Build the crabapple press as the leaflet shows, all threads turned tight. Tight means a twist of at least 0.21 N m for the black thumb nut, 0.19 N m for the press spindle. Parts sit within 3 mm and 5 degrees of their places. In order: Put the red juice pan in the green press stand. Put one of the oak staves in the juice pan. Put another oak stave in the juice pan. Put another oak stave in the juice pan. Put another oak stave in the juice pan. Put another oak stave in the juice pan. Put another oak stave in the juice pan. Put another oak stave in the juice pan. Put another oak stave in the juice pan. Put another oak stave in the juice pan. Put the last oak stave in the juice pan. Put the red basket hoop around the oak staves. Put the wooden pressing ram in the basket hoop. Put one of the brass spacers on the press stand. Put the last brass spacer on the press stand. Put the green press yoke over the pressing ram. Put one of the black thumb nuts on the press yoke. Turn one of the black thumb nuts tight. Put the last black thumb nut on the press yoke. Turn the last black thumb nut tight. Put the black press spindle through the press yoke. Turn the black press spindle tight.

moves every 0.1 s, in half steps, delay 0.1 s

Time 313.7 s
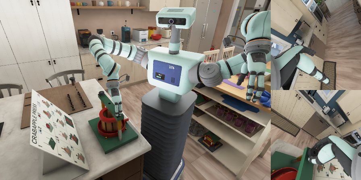C530 R482607388500600500521500402024t513521604i518558605m503556604e443545474 L586555350500600500526500597081t513510603i518411604m503410605e657530405

R500496502502544500500t506541477i499471487m501486495e510484490
R500496502502584500500t505537481i500474490m500488496
R500496502500602502500t504532486i500478492m500490497
R500496502498604502500t502525491i501483495m501493498
R498498502498606502500t500518495i504487497m501496499
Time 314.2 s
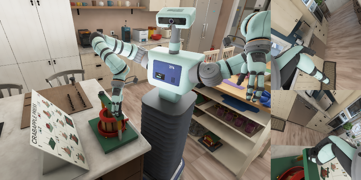C530 R482607388501600501469501405022t514522604i513558604m502555604e448540469 L587555350500600500526500597081t513510603i518411604m503410605e657530405

R500498502500606500500t500513496i501491498m501498499
R500498502500606500500t501510498i501494499m500499500
R500498502500606502500t502507498i500496499m500499500
R501498504500606502500t503506499i500497500m500499500
R501496504500606500500t504509498i499496499
